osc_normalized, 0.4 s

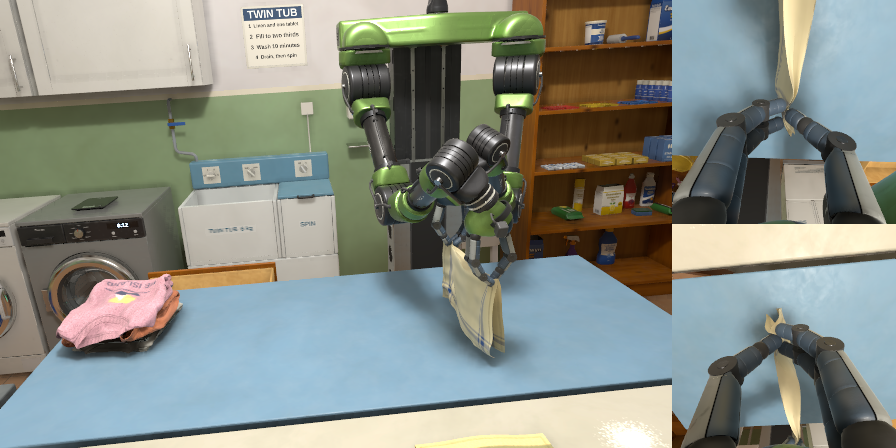R 651 -79 1054, 9 -1 -100, 0 -100 1, 0, tips 0 -11 144, 12 -1 146, -12 -1 146. L 431 -78 1054, 3 -5 -100, 0 -100 5, 0, tips 0 10 146, 12 -6 147, -12 -6 146. Base. Camera 1482 -430 1458, -95 7 -31, 9 99 -6

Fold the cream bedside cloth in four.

[0.001, 0.137, -0.064, -0.055, -0.033, -0.001, 1.00, 0.000, 0.000, 0.000, 0.000, 0.000, 0.000, 0.000, 0.000, 0.000, -0.006, 0.133, -0.071, -0.018, 0.016, 0.000, 1.00, 0.000, 0.000, 0.000, 0.000, 0.000, 0.000, 0.000, 0.000, 0.000, 0.000, 0.000, 0.000]
